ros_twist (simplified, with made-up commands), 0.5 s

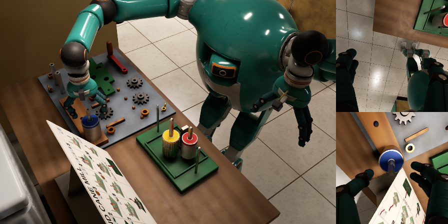R 598 -172 153, 0 1 -100, -83 55 1, 70, tips 0 -44 145, 12 43 147, -12 43 147. L 323 332 306, 0 0 -100, 0 -100 0, 126, tips 0 75 145, 12 -74 147, -12 -74 147. Base. Camera 926 521 928, -49 -48 -73, -72 70 2

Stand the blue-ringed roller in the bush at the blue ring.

right_twist: {linear: {x: -0.007, y: -0.014, z: -0.025}, angular: {x: 0.01, y: 0.00, z: 0.15}}
right_gripper: {position: 0.070}
right_thumb: {thumb_x: 0.000, thumb_y: 0.000, thumb_z: 0.000}
right_index: {index_x: 0.000, index_y: 0.000, index_z: 0.000}
right_middle: {middle_x: 0.000, middle_y: 0.000, middle_z: 0.000}
left_twist: {linear: {x: 0.000, y: 0.000, z: 0.000}, angular: {x: 0.00, y: 0.00, z: 0.00}}
left_gripper: {position: 0.126}
left_thumb: {thumb_x: 0.000, thumb_y: 0.000, thumb_z: 0.000}
left_index: {index_x: 0.000, index_y: 0.000, index_z: 0.000}
left_middle: {middle_x: 0.000, middle_y: 0.000, middle_z: 0.000}
cmd_vel: {linear: {x: 0.000, y: 0.000}, angular: {z: 0.000}}
